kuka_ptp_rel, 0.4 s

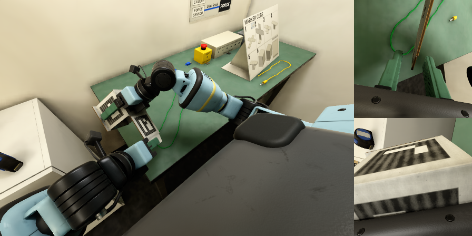R joints 74 34 -38 109 70 -66 36, 564 -82 879, 36 72 -60, 37 -70 -61, 92. L joints 83 16 -70 128 -148 73 83, 401 -109 864, 38 -69 -62, -36 -73 59, 31. Torso joints 336. Base. Camera 197 -47 1231, 50 -39 -77, -62 -78 0

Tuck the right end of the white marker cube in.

R: GRIP(84.8)
L: PTP_REL {A1 8.22, A2 2.85, A3 -7.65, A4 -0.61, A5 0.95, A6 -6.11, A7 -21.52}
L: GRIP(15.7)
